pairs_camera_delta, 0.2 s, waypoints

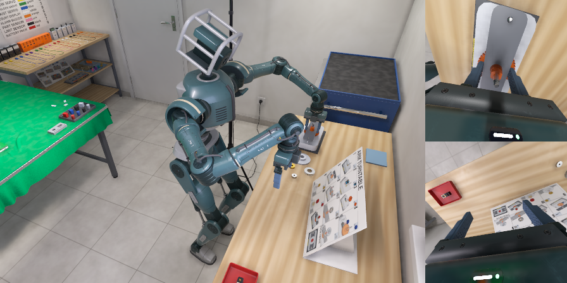R 248 115 1012, 3 79 61, 51 -54 67, 110. L 563 -69 1623, 3 79 62, 88 27 -39, 53. Base. Camera 1037, -3 -79 -61

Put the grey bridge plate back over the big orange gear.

L: position x=+0 y=+1 z=+1 grip=+14 | base forward=+0 left=+0 turn_left=+0.0
